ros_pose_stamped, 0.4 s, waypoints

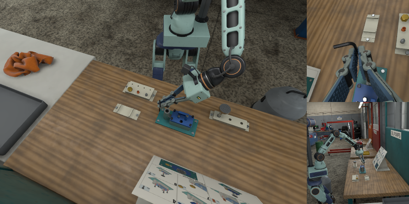R 575 -110 157, 8 -72 -69, -100 -9 -1, 5. Base. Camera 888 -139 681, -52 -1 -85, -4 100 1
pose: {position: {x: 0.5753, y: -0.1097, z: 0.1569}, orientation: {x: 0.678, y: -0.622, z: 0.294, w: 0.259}}
gripper: {position: 0.0047}
base: {forward: 0.0000, left: 0.0000, turn_left: 0.000}

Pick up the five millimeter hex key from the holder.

pose: {position: {x: 0.5761, y: -0.1060, z: 0.1599}, orientation: {x: 0.674, y: -0.614, z: 0.306, w: 0.274}}
gripper: {position: 0.0000}
